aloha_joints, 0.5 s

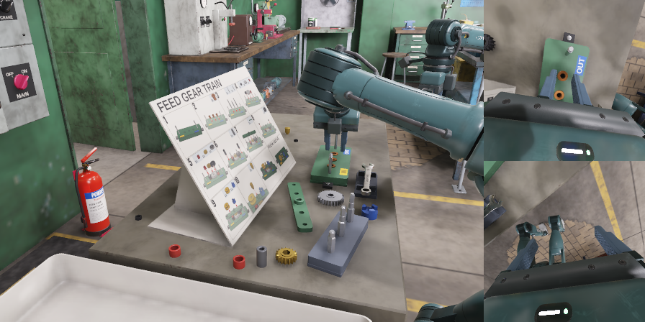R joints 122 73 -99 137 -67 98 -115, 288 -260 989, 0 0 -100, 0 -100 0, 110. L joints 104 1 -106 78 -73 57 1, 481 -132 908, 11 -35 -93, -95 -31 0, 29. Torso joints 315. Base. Camera 93 777 1274, 57 -72 -39, -79 -61 -2
[1.811, 0.019, -1.849, 1.357, -1.281, 0.990, 0.024, 0.27, 2.133, 1.271, -1.723, 2.384, -1.176, 1.714, -2.013, 1.00, 0.315, 0.000, 0.000, 0.000]

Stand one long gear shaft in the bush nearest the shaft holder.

[1.988, 0.227, -1.867, 1.770, -1.285, 1.046, 0.310, 0.27, 2.132, 1.271, -1.724, 2.385, -1.177, 1.714, -2.012, 1.00, 0.315, 0.000, 0.000, 0.000]
